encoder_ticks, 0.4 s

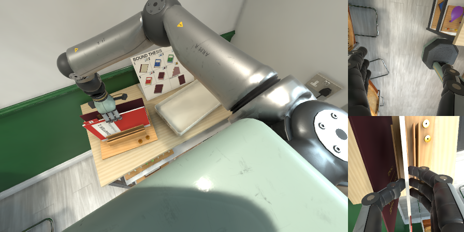R joints 101 -2 -117 75 -66 17 -3, 557 34 996, 0 -1 -100, -99 17 0, 0, tips 0 -7 142, 23 11 145, 0 11 145, -23 11 145. L joints 138 11 120 107 39 35 -121, 389 580 1132, 0 0 -100, 0 -100 0, 126, tips 0 76 145, 23 -74 147, 0 -74 147, -23 -74 147. Torso joints 840. Base. Head -32 58. Camera 114 -33 1552, 45 -28 -85, -52 -85 0
3195,2026,713,2897,1294,2247,2017,0,0,-7,142,23,11,145,0,11,145,-23,11,145,3616,2172,3411,3260,2487,2441,671,126,0,76,145,23,-74,147,0,-74,147,-23,-74,147,840,0,0,2048,1689,2711

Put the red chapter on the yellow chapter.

3208,2032,721,2909,1284,2251,2020,0,0,12,131,23,-2,140,0,0,141,-23,0,141,3617,2172,3410,3261,2488,2440,670,126,0,76,145,23,-74,147,0,-74,147,-23,-74,147,840,0,0,2048,1690,2711
